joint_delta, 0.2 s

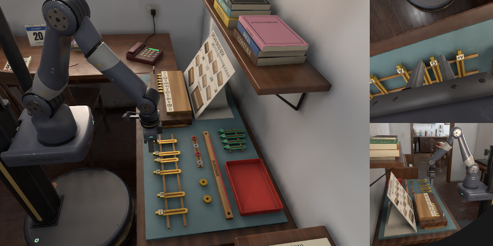R joints 17 34 103 0 44 -17, 430 -112 81, -1 0 -100, -1 100 0, 32. Torso joints 475. Base. Camera 444 -788 830, 12 72 -68, 99 -13 4

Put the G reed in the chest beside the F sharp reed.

R499503499500499501485 B500500500
